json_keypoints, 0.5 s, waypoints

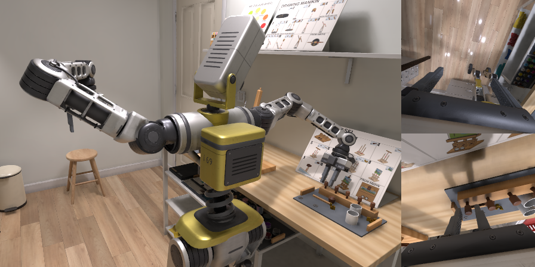R -46 -578 67, 1 44 -90, -100 3 0, 30. L 382 315 329, 0 0 -100, 0 -100 0, 110. Base. Camera -662 505 612, 80 -52 -29, -54 -84 3
{"right": {"points": [-47.8, -630.2, 175.2, -21.6, -578.2, 67.4, -71.1, -576.9, 67.4]}, "left": {"points": [381.7, 314.6, 449.3, 381.8, 249.6, 329.3, 381.7, 379.6, 329.3]}, "base": [0.0, 0.0, 0.000]}

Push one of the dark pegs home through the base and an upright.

{"right": {"points": [-48.1, -630.2, 175.3, -36.7, -577.9, 67.4, -56.7, -577.4, 67.4]}, "base": [0.1, 0.0, 0.000]}
